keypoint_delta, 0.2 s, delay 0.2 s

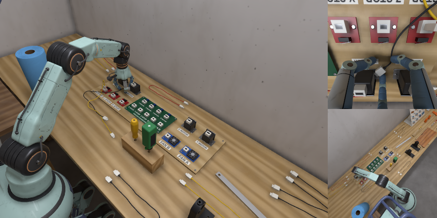R -194 794 1003, 1 100 0, -29 0 96, 46, tips 0 -25 147, 26 15 147, -32 19 147. Base. Camera 1679, 3 69 73, 100 -4 0

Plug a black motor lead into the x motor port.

R497500496494500520506500480t500508500i493496500m500499500 B500500500
